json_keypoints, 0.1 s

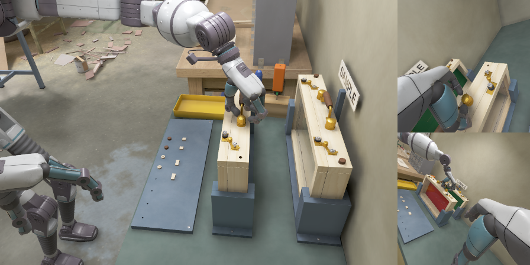R 620 -516 347, 25 15 -96, 84 46 29, 119, tips 21 -14 152, 30 130 154, 6 130 155. L 940 -99 259, 0 1 -100, -84 54 0, 15, tips 24 -33 133, 25 -84 135, 9 -54 92. Base. Camera 954 -828 783, -16 77 -62, 99 15 -6
{"right": {"points": [589.7, -533.7, 461.6, 561.9, -547.7, 326.5, 678.1, -483.4, 367.3], "thumb": [21.3, -13.6, 151.9], "index": [29.9, 129.6, 153.6], "middle": [5.7, 130.3, 154.5]}, "left": {"points": [939.9, -99.7, 379.1, 925.0, -89.3, 259.2, 954.7, -108.3, 259.1], "thumb": [24.4, -33.2, 133.0], "index": [25.5, -83.6, 135.1], "middle": [8.6, -54.0, 92.4]}, "base": [0.0, 0.0, 0.000]}

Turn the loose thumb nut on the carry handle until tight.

{"right": {"points": [589.7, -533.8, 461.4, 561.8, -547.8, 326.3, 678.1, -483.5, 367.1], "thumb": [21.2, -13.5, 151.9]}, "left": {"points": [934.6, -107.1, 378.1, 918.6, -99.4, 258.2, 949.3, -114.8, 258.1], "thumb": [24.3, -34.0, 132.8], "index": [25.2, -83.7, 135.4], "middle": [8.6, -54.0, 92.5]}}
